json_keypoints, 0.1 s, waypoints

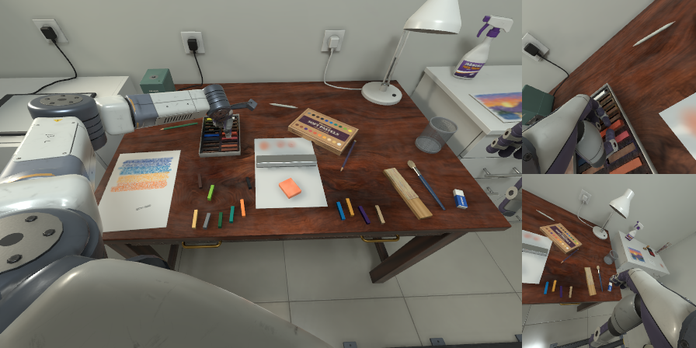R 449 -168 1080, 0 0 -100, 100 0 0, 96, tips 15 -12 123, 21 106 124, 4 106 125, -13 107 122, -28 104 102. L 624 443 765, -4 -3 -100, -84 -54 4, 0, tips 18 -35 107, 19 -55 107, 7 -44 66, -10 -42 59, -22 -41 54. Base. Camera 117 36 1324, 55 30 -78, 47 -88 0
{"right": {"points": [449.6, -168.1, 1200.3, 391.5, -168.1, 1080.4, 507.5, -168.0, 1080.2], "thumb": [15.0, -12.0, 123.1], "index": [21.1, 105.6, 124.2], "middle": [4.0, 106.3, 125.3], "ring": [-12.5, 106.7, 121.6], "little": [-28.1, 104.4, 102.2]}, "left": {"points": [628.8, 446.5, 884.6, 616.0, 438.0, 765.2, 632.8, 448.8, 764.3], "thumb": [17.9, -34.8, 106.6], "index": [18.7, -55.1, 107.4], "middle": [6.6, -44.4, 66.2], "ring": [-10.2, -41.6, 59.2], "little": [-21.5, -41.1, 53.6]}, "base": [0.0, 0.0, 0.000]}

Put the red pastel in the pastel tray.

{"right": {"points": [449.7, -167.8, 1200.0, 391.6, -167.8, 1080.1, 507.6, -167.8, 1080.0]}, "left": {"points": [627.7, 444.5, 882.6, 616.0, 436.4, 763.0, 632.7, 447.4, 762.3], "thumb": [17.9, -37.8, 105.1], "index": [18.6, -53.3, 106.4], "ring": [-10.4, -41.9, 59.1], "little": [-20.5, -39.5, 55.1]}, "base": [-0.1, 0.2, -0.001]}
